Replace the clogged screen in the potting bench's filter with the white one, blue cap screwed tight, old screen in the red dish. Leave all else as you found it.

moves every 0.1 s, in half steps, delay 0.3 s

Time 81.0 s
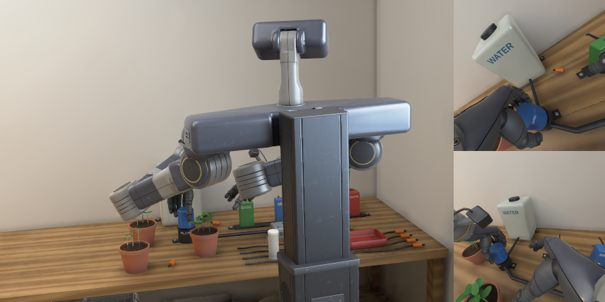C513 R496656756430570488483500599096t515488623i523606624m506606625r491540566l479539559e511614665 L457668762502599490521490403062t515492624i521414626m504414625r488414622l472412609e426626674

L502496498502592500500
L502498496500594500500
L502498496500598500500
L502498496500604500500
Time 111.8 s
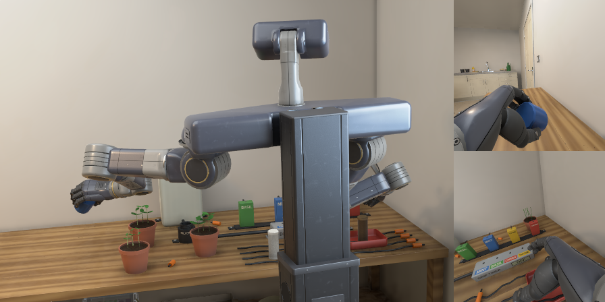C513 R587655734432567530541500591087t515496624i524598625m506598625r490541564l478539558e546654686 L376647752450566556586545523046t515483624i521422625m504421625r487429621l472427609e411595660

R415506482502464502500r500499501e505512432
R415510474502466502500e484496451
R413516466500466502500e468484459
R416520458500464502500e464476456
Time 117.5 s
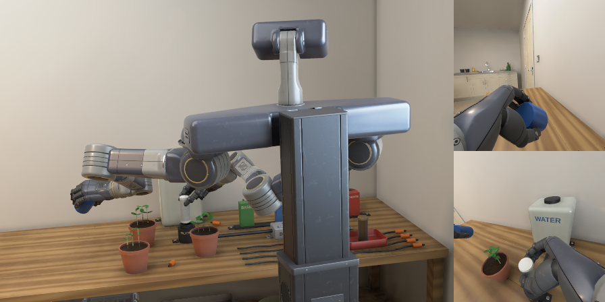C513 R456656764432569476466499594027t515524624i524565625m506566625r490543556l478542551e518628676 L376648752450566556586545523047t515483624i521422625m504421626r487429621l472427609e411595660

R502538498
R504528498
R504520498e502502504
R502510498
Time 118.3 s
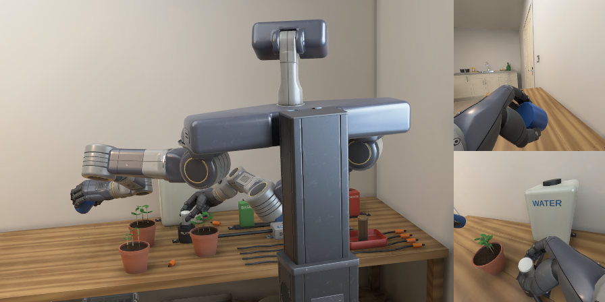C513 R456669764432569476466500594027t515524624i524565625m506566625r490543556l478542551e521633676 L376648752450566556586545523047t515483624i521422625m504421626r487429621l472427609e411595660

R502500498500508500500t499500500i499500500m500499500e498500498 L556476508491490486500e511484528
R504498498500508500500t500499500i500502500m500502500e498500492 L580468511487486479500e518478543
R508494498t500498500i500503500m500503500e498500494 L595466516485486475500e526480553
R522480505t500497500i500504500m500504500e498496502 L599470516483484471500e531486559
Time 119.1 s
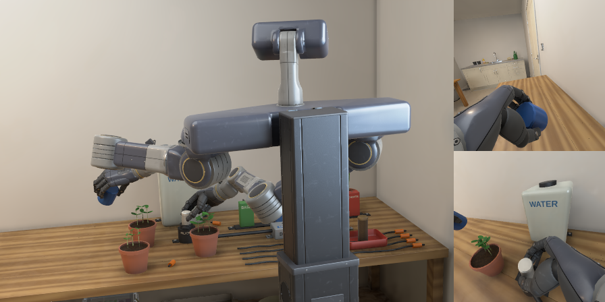C513 R458668764431570479471500596033t515521624i524568625m506569625r490543556l478542551e520633674 L398641755459581542591530529046t515483624i521422625m504421626r487429621l472427609e416590672

R591480472500508500500t500489500l501498505e505520470 L597490516483484473500t503466490i499518497m500516495e559504563
R594490462500510500500r500500502e510526464 L597496514483484473500e563502561
R590494460500510500500i500501500r500500502e514526465 L595500514483484473500e570486555
R574496465498508502500r500500502l500500502e513520473 L595506514483484473500e576478551
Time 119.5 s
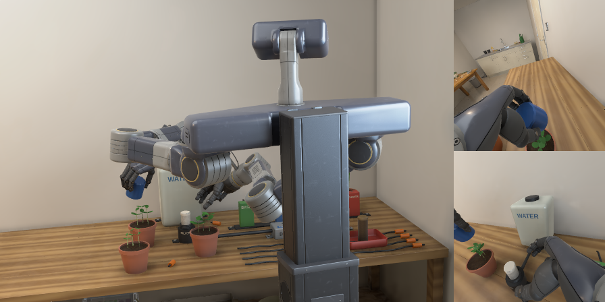C513 R474658765431570482474499597078t515500624i524593626m506592625r490540561l478540555e520633672 L420638759473593526591516538046t515483624i521422625m504421626r487429621l472427609e427589685

R557498474498506502500r500500502e509514484 L593514516485484473500e578494547
R533500485r500500502 L579530513489486477500
Rr500500502l501500500 L558546509491490484500
L530554503494496490500
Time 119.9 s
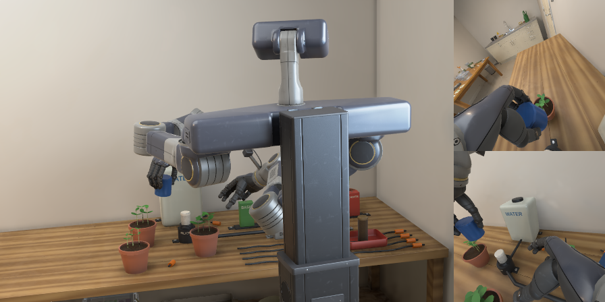C513 R492656757429570487482499598087t515496624i524598625m506597625r490540563l478539559e522638664 L442638762491599511588502548046t516483624i521422626m503422625r487429621l472427609e442587698

L510558498
L500556496
L500552498t501467491m502515496
L500546498
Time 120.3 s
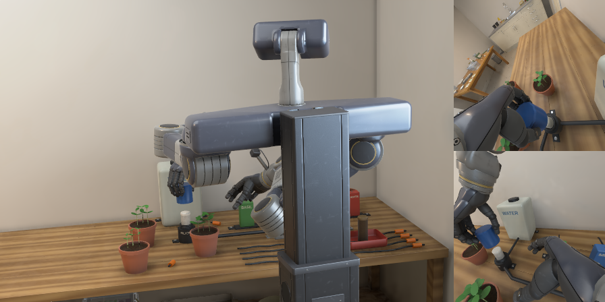C513 R496656756429569488483500599087t515496624i524598625m506597625r490540566l479539560e523639663 L456648764504600503584495555046t516483624i521422626m503422625r487429621l472427609e453593704

L502540498e510516504
L502524498
hold
L502498496
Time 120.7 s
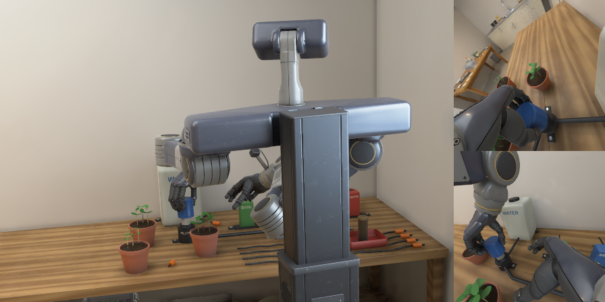C513 R496656756429569488483500599087t515496624i524598625m506597625r490540566l479539560e523639663 L456660764504600503584495555046t516483624i521422626m503421625r487429621l472427609e453599704

hold
hold
L500500496
L500504496500500498500
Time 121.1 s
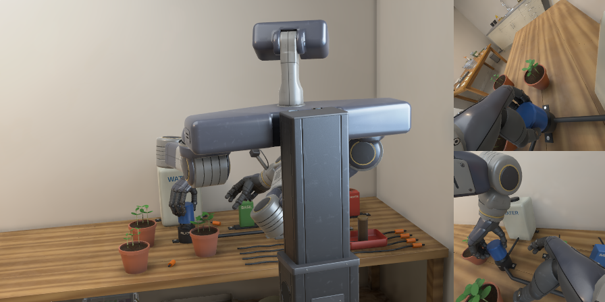C513 R496656756429569488483500599087t515496624i524598625m506597625r490540566l479539560e523640663 L456664764504600503584495555046t516483624i521422626m504421625r487429621l472427609e454600704

L500508496
L500510496
L502510498
L502508498500502500500
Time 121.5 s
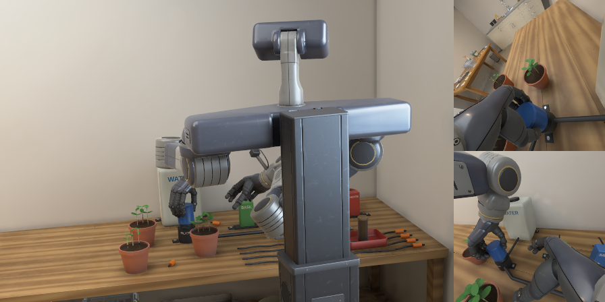C513 R496656756429569488483500599087t515496624i524598625m506597625r490540566l479539560e523640663 L455664764505600503584494555046t516483624i521422626m504421625r487429621l472427609e453601704

L502504498500512500500
L502502498500528500500
L502502498500550500500
L502500498500572498500e449484478
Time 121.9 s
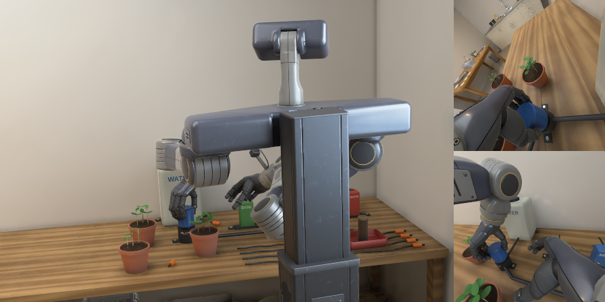C513 R496656756429569488483500599087t515496624i524598625m506597625r490540566l479539560e523640663 L456666764505600503585494553046t516484624i521422626m504422625r487429621l472427609e453602704

L502502498500590498500
L502502498500600500500e432478457
L502500498500604500500
L502502498500606498500t500466491e428482443
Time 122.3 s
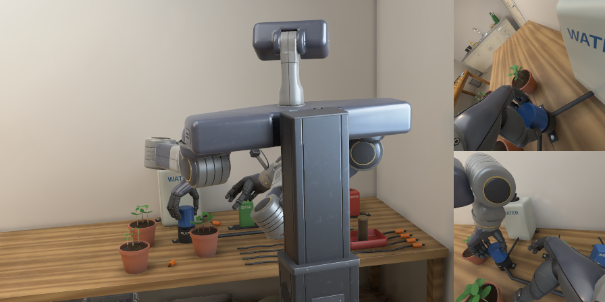C513 R496656756429569488483500599087t515496624i524598625m506597625r490540566l479539560e523640663 L456667764506600500599494512046t516484624i521422626m504422625r487429621l472427609e446600700

L502502496500606498500
L502500496500604498500e439496435
L502502496500598500500
Re500498500 L502502496500592500500e464492452
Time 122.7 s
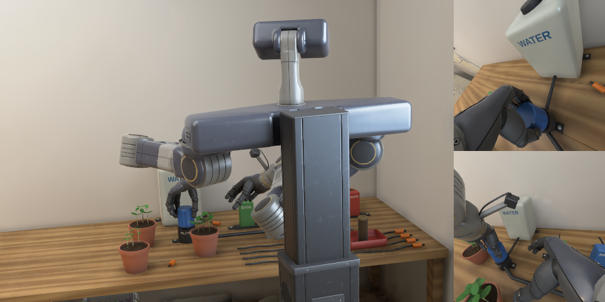C513 R496656756429569488483500598087t515496624i524598625m506597625r490540566l479539560e523639663 L456667763504600496577494437046t516484624i521422626m504422625r487429621l472427609e430595689

L502500496498584500500
L500500496500576500500e481508473
L500502496500572498500
L500500496498570498500
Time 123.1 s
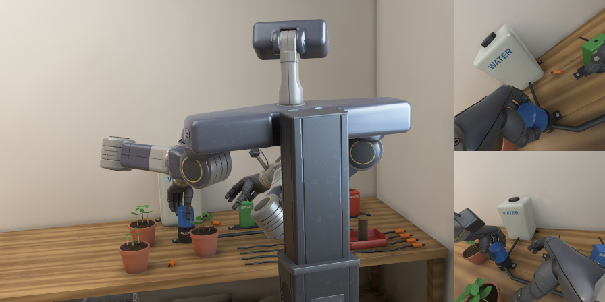C513 R496656756429569488483500599087t515496624i524598625m506597625r490540566l479539560e523639663 L457667763500600494515494401046t516484624i521422626m504422625r487429621l472427609e419594677

L500500496498570500500
L500502498500570500500
L500500498500576500500e521556521
L500500498498586500500e536552538
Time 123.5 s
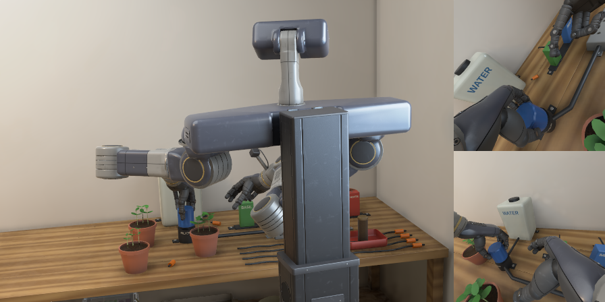C513 R496656756429569488483500599087t515496624i524598625m506597625r490540566l479539560e523639663 L456667763497600495461494408046t515484624i521422626m504422625r487429621l472427609e416598672

L498502498498592500500
L498502498500600502500
L498502498500600502500
L498502498498588502500
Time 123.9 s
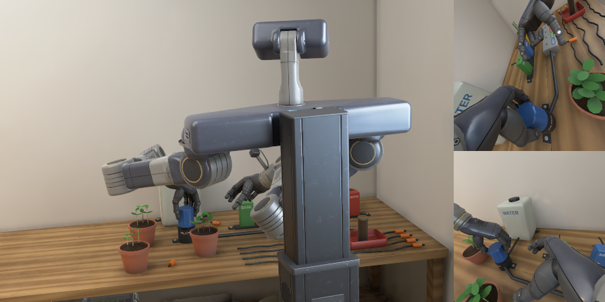C513 R496656756429569488483500599087t515496624i524598625m506597625r490540566l479539560e523639663 L456667762495600497415494447046t516484625i521422626m504422625r487429621l472427609e420610676

L500502498498566502500
L500500498500532502500t499467491i499517497
L502500498500508502500
hold
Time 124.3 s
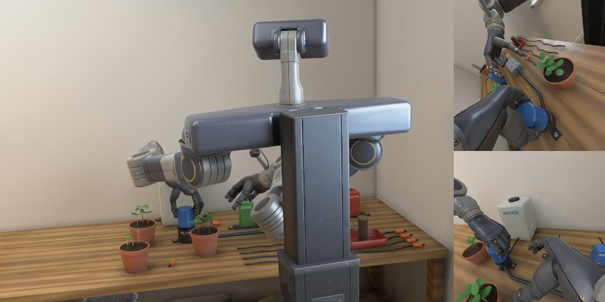C513 R496656756429569488483500599087t515496624i524598625m506597625r490540566l479539560e523639663 L456667762494600502401494514046t516484625i521422626m504422625r487429621l472427609e435609692

hold
L502502498500496506500t500480496i500510499m501509498
L502500498500490508500t500497500i500502500m500502500
L502500498498480506500t500501500i500499500m500499500r500499500l500499500e483496487
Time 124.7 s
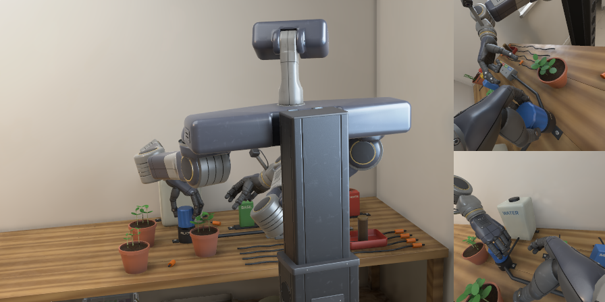C513 R496656756429569488483500599087t515496624i524598625m506597625r490540566l479539560e523639663 L456667762495600502403494522046t515484624i521422626m504421625r487429621l472427609e440607696

L502500500498470502500t500502500i499497500m500498500r500497500l500497500
L502500500500450502500t501502500i499496500m500497500r500495500l500495500
L504498498500430502500t501507500i500494500m500494500r500491500l500491500
L504496498502412500500t500508500i500492500m500494500r500488500l500488500e437510433
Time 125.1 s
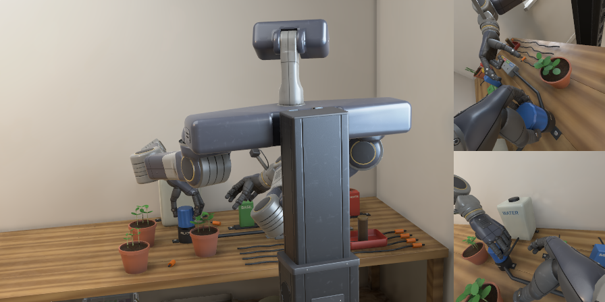C513 R496656756429569488483500599087t515496624i524598625m506597625r490540566l479539560e523639663 L456667762491600501401491512051t515486625i522421626m504420625r487428621l472426609e438607694

L504496500502402500500t500505500i500497500m500497500
L504496498500404500500t500501500
L506496500500412500500e470482461
L504496502500418500500
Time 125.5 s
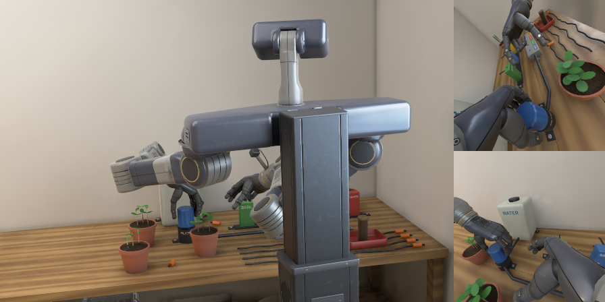C513 R496656756429569488483500599087t515496624i524598625m506597625r490540566l479539560e523639663 L456667763491600496411490456064t515493625i521413626m504414625r487417621l472414609e425610682

L504498502500422498500t500499500
L504500500500422498500
L502498500500422500500
L502498500500420500500
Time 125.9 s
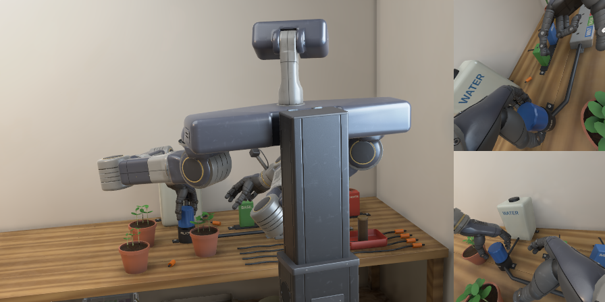C513 R496656756429569488483500599087t515496624i524598625m506597625r490540566l479539560e523639663 L456667763495600491457490410064t515493625i521414626m504414625r487414621l472412609e418606673

L500498500500416500500
L500498500500410500500
L500498500500398500500e542494556
L500500500500388500500
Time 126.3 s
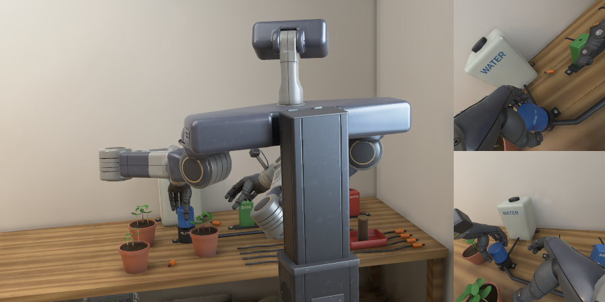C513 R496656756429569488483500599087t515496624i524598625m506597625r490540566l479539560e523639663 L456667763502600491516490402063t515492625i521414626m504414625r487414621l472412609e418600674

L498498500500386502500e565510567
L498498498500386502500
L500500496500384500500e579516564
L502502494498384500500
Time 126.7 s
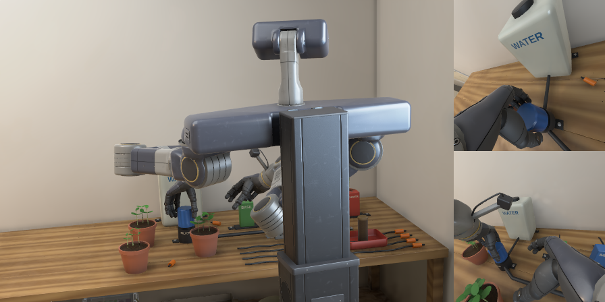C513 R496656756429569488483500599087t515496624i524598625m506597625r490540566l479539560e523639663 L456667764508600495581491442063t515492625i521414626m504414625r487414621l472412609e426600685

L502498494498386500500
L502498494500394500500e582508542
L502500494500410500500
L502498494500434500500
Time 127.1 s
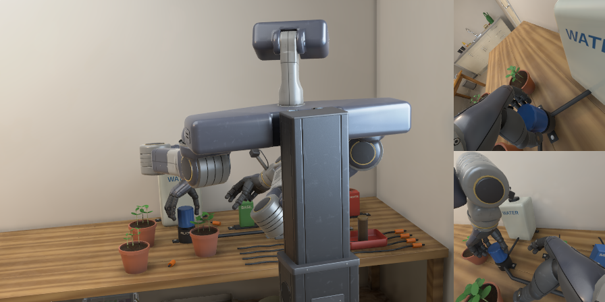C513 R496656756429569488483500599087t515496624i524598625m506597625r490540566l479539560e523639663 L455667764508600503596491527063t515492625i521414626m504414625r487414621l472412609e443603698

L502500494500468500500
L500498496
hold
hold
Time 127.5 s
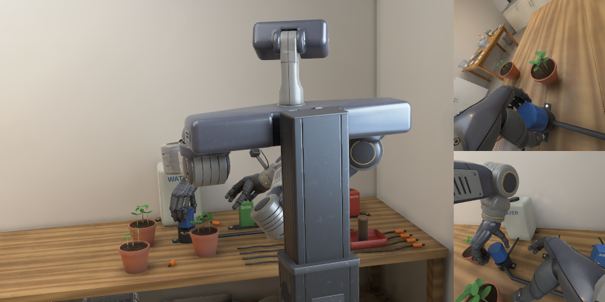C513 R496656756429569488483500599087t515496624i524598625m506597625r490540566l479539560e523639663 L455667763506600507564491576063t515492625i521414626m504414625r487414621l472412609e458605705

hold
L502498498500504500500t500499500i500501500m500503500r500503500l500503500
L502498498500508500500t500490500i500510500m500511500r500510500l500506500
L500498498500512500500t500489500i500511500r500505500l500506500
L500498496500514500500i500505500m500505500r500505500l500506500
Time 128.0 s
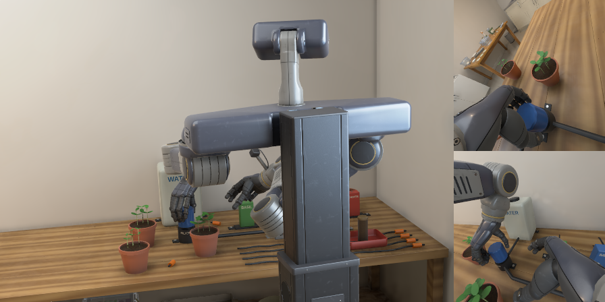C513 R496656756429569488483500599087t515496624i524598625m506597625r490540566l479539560e523639663 L455667763506600507563491577063t515492625i521414626m504414625r487414621l472412609e458605705

L502498496500520500500t500495499i500503499m500502499r500505500l500507500
L502500498500532500500t501476495i500513498m501507498
L502500500500552500500t502460488i499522495m501511497
L500498500502570500500t503456484i499525494m501513496e447490476
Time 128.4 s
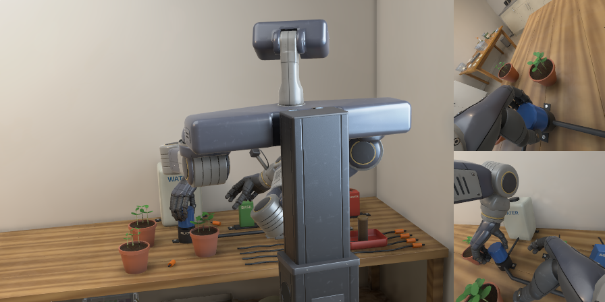C513 R496656756429569488483500599087t515496624i524598625m506597625r490540566l479539560e523639663 L455667763506600506570491571050t516487625i521421626m504422626r487421621l472419609e456605704

L500498500502590500500t502457485i499526494m501516496r500502500l500501500
L500498500500604500500t502461488i499524495m501515497r500503500l500503500e428484457
L500498500500610500500t501467491i499521496m501514497r500503500
L500498500500612500500t500473493i499517497m501511498e428482447
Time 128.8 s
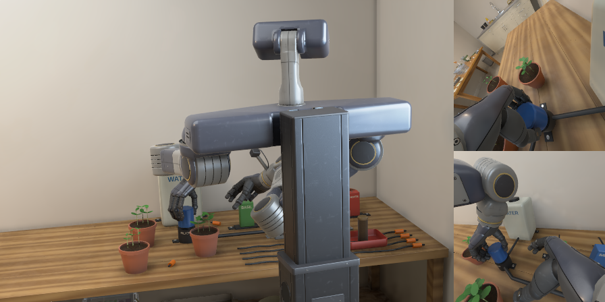C513 R496656756429569488483500599087t515496624i524598625m506597625r490540566l479539560e523639663 L456667764508600503591491540047t516484624i521421625m504422625r487426621l472425609e448604701

L502498500500612498500t499481496i500513498m501508498
L502498500500612498500t498486498i500510499m501507499e435492433
L502498498500610498500t498489498i499508499m501506499
L504498496502606500500e456492444
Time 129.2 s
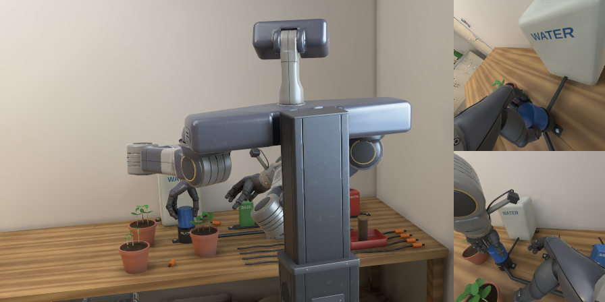C513 R496656756429569488483500598087t515496624i524598625m506597625r490540566l479539560e523640663 L456667763508600496591491459047t516484625i521422625m503422625r487429621l472427609e432601691

L504498496502596500500t499484498i499510499m500507499e470490459
L502498496500584498500t499477496i499514498m500509498
L502498498500578498500t500471493i499518497m501511497
L502498498500576498500
